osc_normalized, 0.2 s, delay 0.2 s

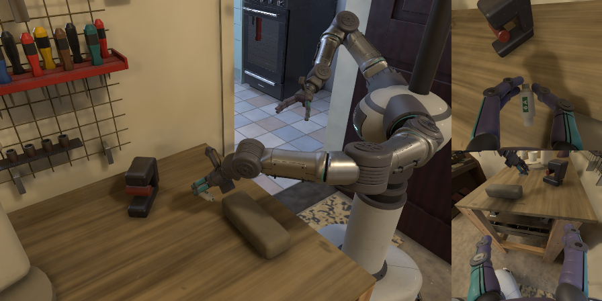R 306 -9 133, 44 79 -43, 87 -48 0, 83, tips 0 -50 96, 8 49 97, -8 49 97. L 507 335 90, 68 -21 -70, -52 -81 -27, 11, tips 0 11 95, 8 -9 96, -8 -13 97. Camera 327 932 588, 16 -83 -54, -98 -18 -2

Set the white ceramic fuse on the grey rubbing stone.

[0.000, 0.000, 0.000, 0.000, 0.000, 0.000, -1.00, 0.000, 0.000, 0.000, 0.000, 0.000, 0.000, 0.000, 0.000, 0.000, -0.233, 0.034, -0.020, 0.003, 0.013, 0.207, 1.00, 0.000, 0.000, 0.000, 0.000, 0.000, 0.000, 0.000, 0.000, 0.000]
